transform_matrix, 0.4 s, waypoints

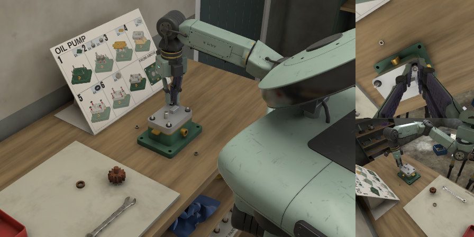R 726 -170 112, 0 0 -100, -24 -97 0, 11. Base. Camera -154 598 848, 61 -55 -57, -67 -75 1
matrix: 0.972 -0.236 0.001 0.726 -0.236 -0.972 0.001 -0.170 0.000 -0.001 -1.000 0.112; gripper: 0.011
base: 0.000 0.000 0.000

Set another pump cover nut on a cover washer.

matrix: 0.766 -0.643 0.000 0.726 -0.643 -0.766 0.002 -0.170 -0.001 -0.001 -1.000 0.112; gripper: 0.026
